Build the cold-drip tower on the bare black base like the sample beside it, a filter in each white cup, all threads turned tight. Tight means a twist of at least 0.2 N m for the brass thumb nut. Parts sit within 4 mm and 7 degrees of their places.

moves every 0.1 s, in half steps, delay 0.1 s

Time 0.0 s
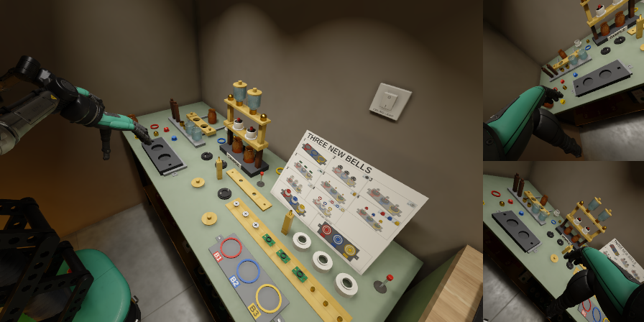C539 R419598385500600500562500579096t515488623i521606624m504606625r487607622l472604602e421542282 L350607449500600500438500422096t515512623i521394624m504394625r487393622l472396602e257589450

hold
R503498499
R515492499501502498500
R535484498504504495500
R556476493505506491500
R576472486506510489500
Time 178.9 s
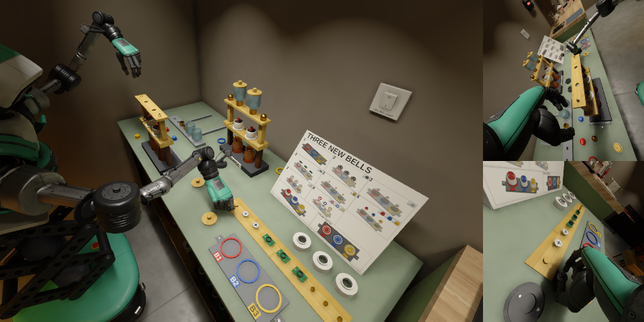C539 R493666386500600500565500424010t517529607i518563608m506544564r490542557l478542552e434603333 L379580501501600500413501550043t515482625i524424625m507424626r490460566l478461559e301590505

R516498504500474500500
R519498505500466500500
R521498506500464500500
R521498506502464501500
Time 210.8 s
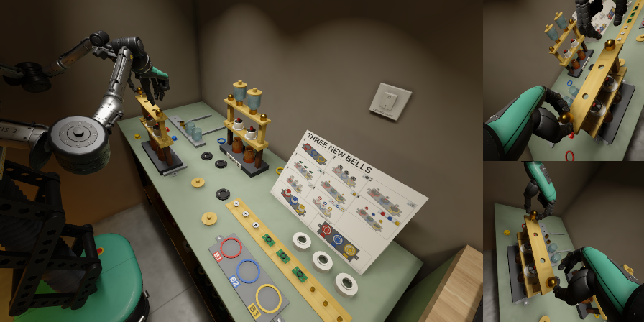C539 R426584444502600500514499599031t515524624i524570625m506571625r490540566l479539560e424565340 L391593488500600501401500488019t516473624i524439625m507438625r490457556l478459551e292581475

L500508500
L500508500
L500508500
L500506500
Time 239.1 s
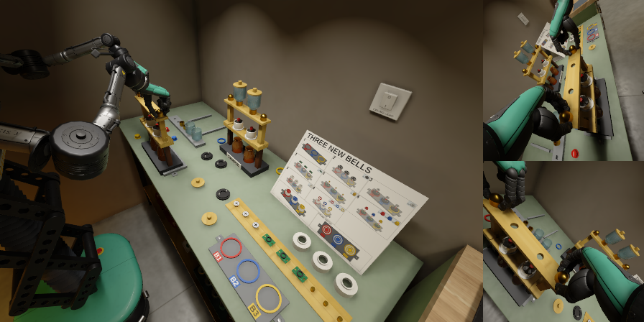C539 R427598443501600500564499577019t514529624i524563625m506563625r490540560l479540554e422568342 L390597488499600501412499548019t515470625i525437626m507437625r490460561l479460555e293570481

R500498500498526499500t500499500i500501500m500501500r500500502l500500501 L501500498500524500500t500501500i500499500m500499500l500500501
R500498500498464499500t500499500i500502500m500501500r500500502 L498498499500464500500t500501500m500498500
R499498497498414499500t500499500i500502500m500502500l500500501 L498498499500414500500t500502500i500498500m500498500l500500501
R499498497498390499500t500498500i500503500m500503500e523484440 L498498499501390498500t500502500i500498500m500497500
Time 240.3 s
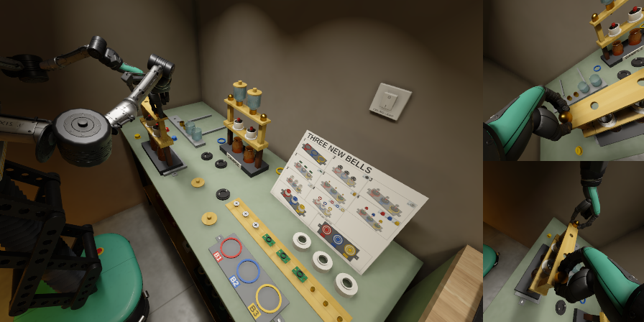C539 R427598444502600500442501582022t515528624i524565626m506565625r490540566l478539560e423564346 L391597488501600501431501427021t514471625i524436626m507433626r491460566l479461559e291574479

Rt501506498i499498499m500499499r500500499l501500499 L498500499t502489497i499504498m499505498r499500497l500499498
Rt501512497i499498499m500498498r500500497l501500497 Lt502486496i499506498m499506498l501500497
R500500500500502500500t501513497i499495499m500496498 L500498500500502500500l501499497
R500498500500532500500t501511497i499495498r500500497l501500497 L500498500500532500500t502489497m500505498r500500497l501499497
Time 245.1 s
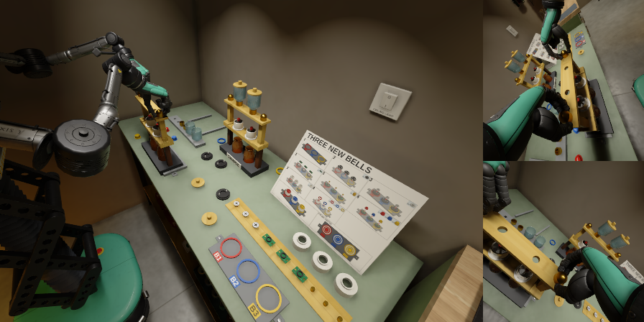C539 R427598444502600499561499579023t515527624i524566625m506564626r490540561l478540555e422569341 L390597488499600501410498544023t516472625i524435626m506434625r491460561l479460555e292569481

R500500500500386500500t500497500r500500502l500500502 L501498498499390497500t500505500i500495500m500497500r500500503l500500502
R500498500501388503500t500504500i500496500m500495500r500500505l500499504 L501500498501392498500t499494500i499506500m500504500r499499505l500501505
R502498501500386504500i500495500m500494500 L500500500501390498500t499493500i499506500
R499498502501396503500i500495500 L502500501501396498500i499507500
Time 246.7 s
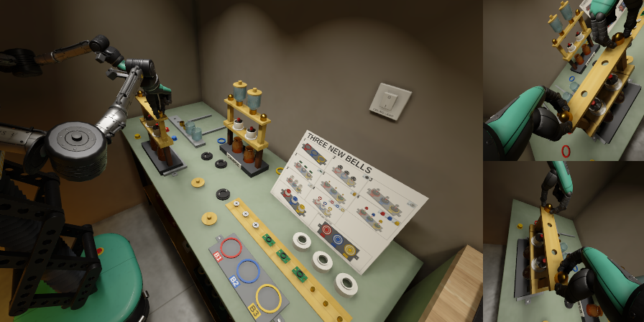C539 R427598443502600499508501600020t515529624i524563625m507564625r491540561l480539554e424568337 L390597488499600501401499488018t516470624i524437625m506435625r490460560l479460554e285568481

R501498503502616501500r500501498l500501498 L501500503500614500500l500499498
R500498500500612500500t501509498i499496499m499495498e481506568 L500500500497610501500t500491498i499504499m500504499
R500498500501574498500t501503499i500498499m500498499r499500500l501500500 L501498498498572499500t500496499i500502499m500501499r500500501l500500501
R502498501499524497500t500499500i500501500m500501500r500499501l500499501 L501498498500524500500t500501500i500499500m500499500
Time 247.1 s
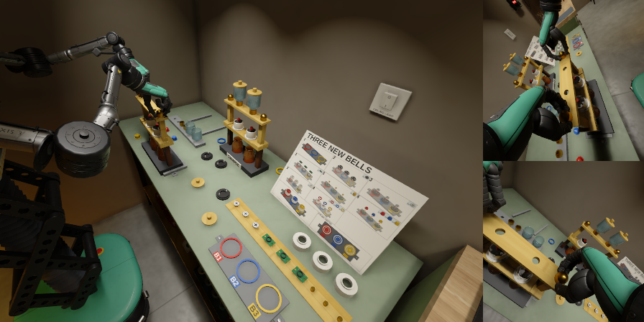C539 R427598443501600500578499563019t514529624i524563625m507564626r491540558l479540552e421570345 L390597488500600501423499564018t516470624i524437625m506435625r490459557l478459551e297568481

R500498500498462499500t500499500 L498498499502464501500t500501500i500499500
R499498497497414501500t500499500i500502500m500502500 L498498499502416501500t500502500i500498500m500498500
R498498495498392499500t500498500i500503500m500503500e523482440 L499498497501392498500t500502500i500497500m500498500
R499500497498388499500t500495500i500506500m500506500r500500501l500500501 L499498497499390497500t500506500i500494500m500495500r500500501l500501501
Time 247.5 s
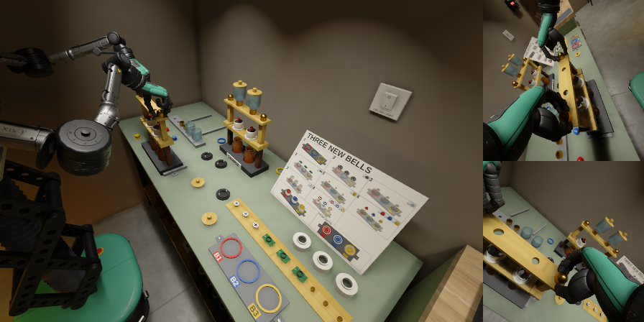C539 R427598444502600500566499575023t514527624i524565625m507565626r491539559l479539553e422569343 L390597489499600501413498550022t516472625i524436625m506433625r490459558l478459553e293568481

R500500500499390502500r500500502l500500502 L501498498499392497500t500505500i500495500r500502503l501502503
R499500502499390502500t501497500r499501505l500501504 L503500499499392497500m500498500r500502503l501501504
R502500501499388502500l500500503 L502500501501390498500r500502503l500500503
R500500500501386503500l500500503 L501500498500390500500r500500502l500500503
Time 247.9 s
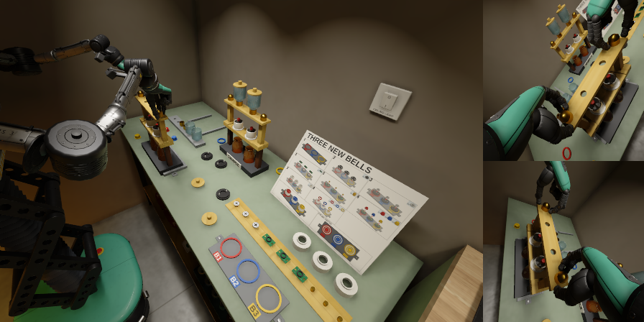C539 R427598443503600499492502600033t514523624i524570625m507571626r491539561l479539555e424566338 L390597488499600500404500472033t515477625i524430625m506429625r490461561l479461555e284568481

R497498501503416503500r500500502 L500498500501418498500r500500502
R497498501501462503500r500500502l500500502 L500498500501462498500r500500502
Lr500500502l501500501
Ll501500501
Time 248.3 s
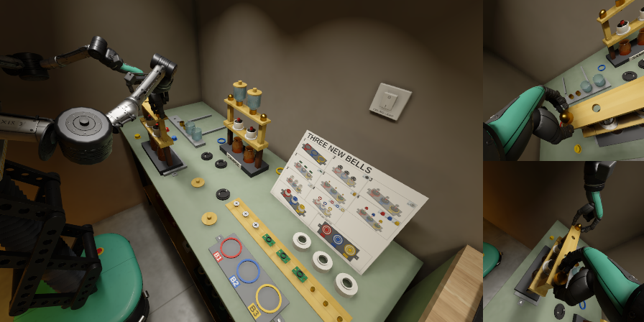C539 R427598444502600500439501579033t515522624i524571625m507571626r490540565l478539558e423564347 L391597488501600501434501425033t515477625i524429625m506429625r490461563l478461558e291572480

Lr500499501
Lr500499501
Rt500504500i500496500m500495500 Lt500495500i500504500m500503500r500499501
Rt500505500i500495500m500494500 Lt500494500i500505500m500504500
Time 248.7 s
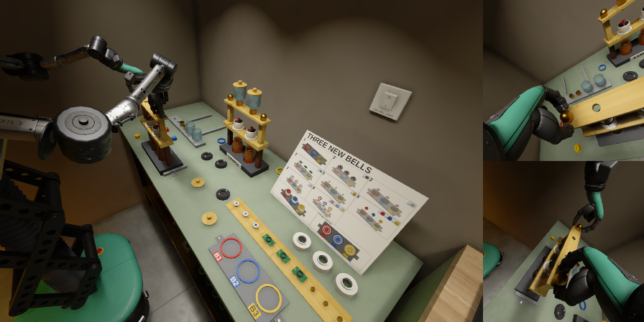C539 R427598444502600500439501579033t515522624i524571625m507571626r490540566l478539559e423564347 L390597488501600501434501425033t515477625i524429625m506429625r490461565l479461559e291572480

Ri500495500 L500502500499500502500m500504500
Rt500504500i500495500m500494500 Lt500495500i500505500m500504500
Rt500504500i500495500m500494500 Lt500495500i500505500m500504500
Rt500499500i500495500m500497500 Lt499500500i500505500m500504500
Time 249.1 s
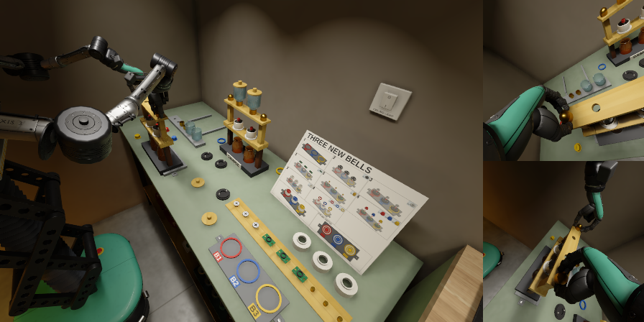C539 R427598444502600500439501579023t515527624i524565625m507565626r490540566l478539559e423564347 L390597488500600500434500425022t516472625i524434625m506434625r490460566l479461559e292572480

R500500500500514500500i500494500m500500499 L500498500500514500500t500497499i499501500m500501500
R502500501501554498500t500505499i500499499m500497498 L500500500500554500500t500492498i499502499m500502499r500500499l500500499
R503500499501592498500t501511498i499499499m499495498r500501498l501500499 L498500499500590500500t501486496i499503498m500503498r500500497l500500497
R499500497502608501500t501514497i499498499m499493498r500500497l501501497e501524451 L498498499500606500500i499505498m500504498
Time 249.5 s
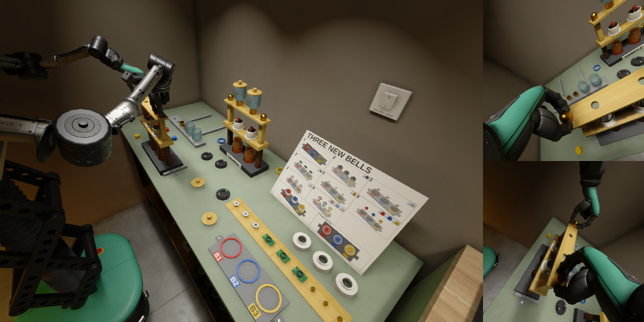C539 R427598444502600499453502588021t515526624i524560626m507563625r490540566l478539559e423565344 L391597488499600500422500437020t516471625i524436626m506435625r490460566l479461559e289571480

R501498498502610501500i499496499m499492497 L497498501500608500500i499507498m500506498r500500497
R502498501502610501500m500491497r500500497 L501498503500608500500r500500497l501499498
R504500501503610499500r500500497l501500498 L501498503498608499500t499490497l501499498
R502500501503612499500l500500498 L502500501498612499500r500500497l500499498
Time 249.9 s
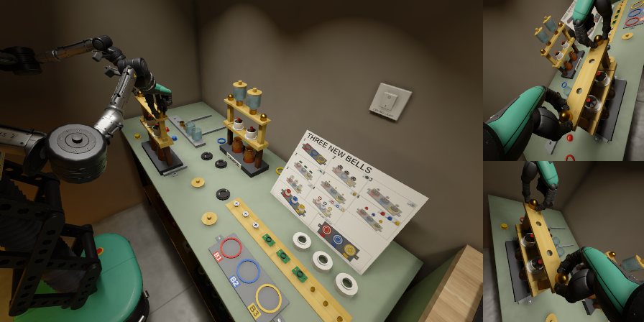C539 R427598443502600500529500596018t515529624i524561625m506563626r490540563l479540556e423569338 L390597488499600501400499510019t517469624i524436625m506435625r491460562l479460556e286567482

R502498501500610500500t500508498i499497499m500493498r500500498 L501500498498610499500t499491498i499506499m500504499
R502498501500574500500t500503499i500499499m500497499r500501500l500500501e485498550 L501498498500572500500t500497499i500502499m500502499r499500500
R502498501500524500500t500499500i500501500m500501500r500500502 L501498498500524500500t501500500i500499500m500499500r500500502l500500501
R501498498498462499500i500502500 L498498499500464500500t501501500i500498500m500498500
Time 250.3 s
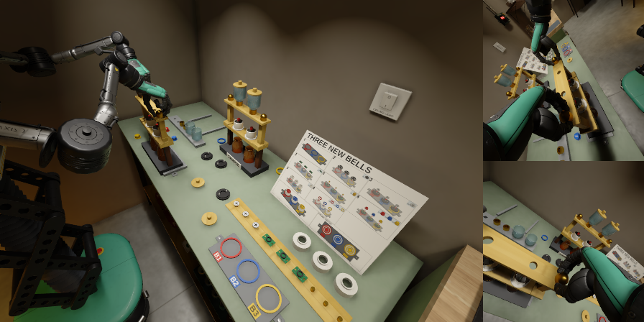C539 R427598444502600500584498554019t515528624i523561625m507563626r490540560l479540555e420570348 L390597488500600501430500572019t516470624i524436625m506435625r490460559l479459554e299567481

R499498497498414499500t500499500i500503501m500502500r500500501 L498498499500414500500t500501500i500497500m500497500
R497498497498392499500t500498500i500503500m500503500 L499498497500392500500t500502500i500497500m500497500
R499500497500388500500t499495500i500506500m500506500 L499498497501390498500t500505500i500495500m500496500l501501501
R500500500499388502500t499494500i500507500r500500502l500500502 L501498498501392498500t499505500r500500502l500500502
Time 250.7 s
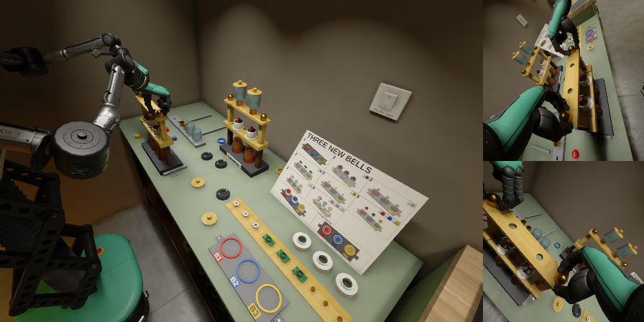C539 R427598443502600499550500587024t516526624i524564626m507566626r490540562l479540556e423569340 L390597488499600501405499531024t517472624i524433625m506432625r491460561l479459555e289567482

R502500501501388503500t499502500i500499500m500498499r500500504l500499504 L501500498499392497500t498498500i500501500m500501500r499500505l500501504
R501500503501388503500t500507500i500499500m500494499 L503500499499390497500t499494500i500505500m500505500
R499500502501388503500t500507500i500499500 L503500499501390498500t499494500e545520494
R497498501501418503500t500506500m500495500 L503498499501420498500t500499500i500505500m500505500
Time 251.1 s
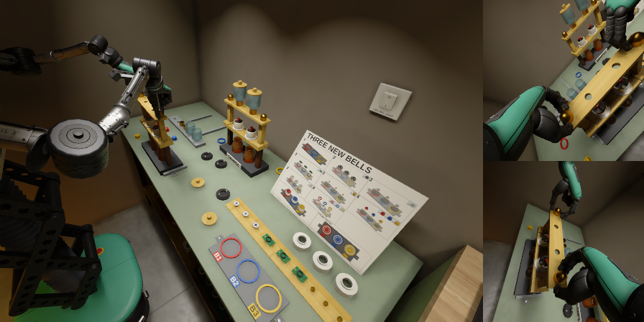C539 R427598443503600499472502596026t515525625i524567626m507566625r490540565l478539559e424566340 L390597488500600500412500453026t515473625i524432625m506432625r490460565l478461559e285568481

R500498500502462501500t500501500i500499500m499500500 L500498500500464500500t500501500i500501500m500505500
Rt500504498i500497499m500499499r500500499l500500499 Lt501497499i499501500m500501500
Rt500507498i500495499m500498499r500500497l501500497 Lt501490498i499502499m500501499r500499498l501500499
Rt500505498i500497499 Lt502486496i499505498m500502498r500500497l501500497
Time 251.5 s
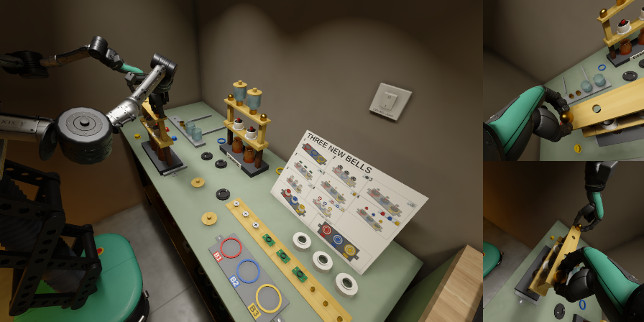C539 R427598444502600500439501579022t516529625i524567625m506564625r490540566l478539560e423564347 L390597488500600501434501425022t514473625i524435625m506436626r490460566l478461559e291570480

R500498500500502500500t500506499r500500497 Lm500504498
R500498500500534500500t500507499i499497500m500497499r500500497l501500497 L500500500500534500500t501489497i499506499m500506498r500500497
R500498500500580500500 L500500500499578502500r500500497l501500498
R498498499501606498500t500508498i499496499m500496498r500500497 L497498501501604503500l501500498
